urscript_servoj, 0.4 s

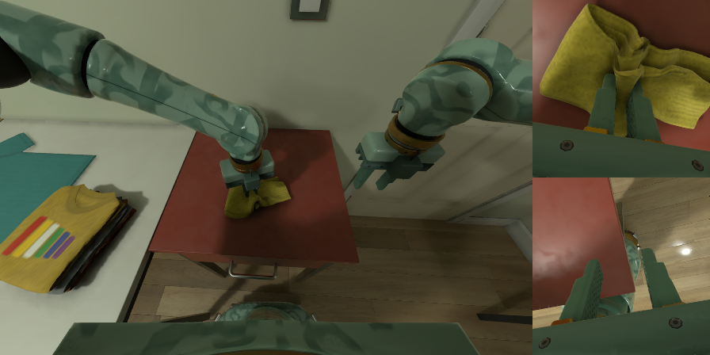R joints 116 58 -96 131 -117 108 41, 410 -224 907, -1 0 -100, -5 -100 0, 39. L joints 123 14 -121 110 119 -70 126, 444 41 817, 0 0 -100, 31 -95 0, 11. Torso joints 206. Base. Head 0 55. Camera 199 0 1227, 57 0 -82, 0 -100 0
servoj([2.0294, 1.0039, -1.6838, 2.2799, -2.0411, 1.8859, 0.7174]) # right
rq_move(165) # right
servoj([2.1504, 0.2369, -2.1168, 1.9190, 2.0747, -1.2229, 2.2036]) # left
rq_move(228) # left
set_torso([0.206])
set_base([0.000, 0.000, 0.0000])
set_head([0.0004, 0.9582])

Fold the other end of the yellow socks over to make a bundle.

servoj([2.2344, 0.3013, -2.0489, 1.9878, 2.1676, -1.2646, 2.1379]) # left
rq_move(241) # left
set_head([-0.0022, 0.9602])
